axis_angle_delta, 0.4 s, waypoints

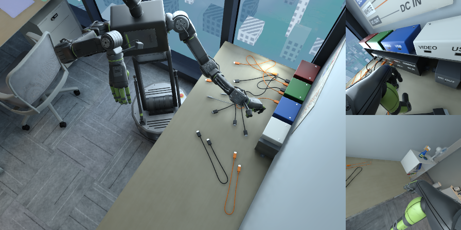R 501 -50 525, 0 0 -100, 100 0 0, 96, tips 15 -12 123, 21 106 124, 4 106 125, -13 107 122, -28 104 102. L 489 577 76, 23 7 -97, 24 -97 -1, 19, tips 17 -23 107, 17 -71 108, 7 -43 74, -10 -40 66, -21 -39 59. Base. Camera 1150 161 1526, -45 -3 -89, 10 99 -8

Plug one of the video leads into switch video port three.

right position: 0.0 0.0 0.0; rotation: 0.76 -0.63 0.14 0.1
left position: 5.9 -5.4 -4.4; rotation: 0.10 -0.77 -0.63 18.6; gripper: 1.9; thumb: -0.1 0.0 0.0; index: 0.0 0.0 0.0; middle: 0.0 0.0 0.0; ring: 0.0 0.0 0.0; little: 0.0 0.0 0.0
base: 0.0 0.0 -0.1
